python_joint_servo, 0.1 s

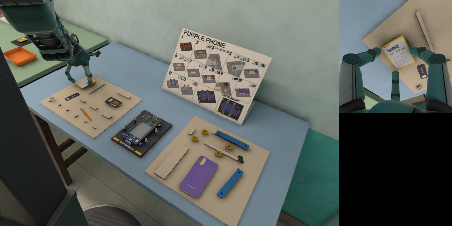R joints -33 37 37 -26 -40 -139, 553 265 30, 0 0 -100, -99 -11 0, 74, tips 0 -45 152, 39 23 153, -39 22 153. Torso joints 805. Base. Camera -273 -357 719, 72 15 -68, 26 -96 6
arm.servo_j([-0.569, 0.652, 0.645, -0.455, -0.703, -2.427])
arm.gripper.move(0.074)
arm.move_thumb(0.000, -0.045, 0.152)
arm.move_index(0.039, 0.023, 0.153)
arm.move_middle(-0.039, 0.022, 0.153)
torso.move(0.805)
base.move(0.000, 0.000, 0.000)

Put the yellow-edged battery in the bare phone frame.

arm.servo_j([-0.566, 0.671, 0.587, -0.467, -0.665, -2.404])
arm.move_middle(-0.039, 0.023, 0.153)
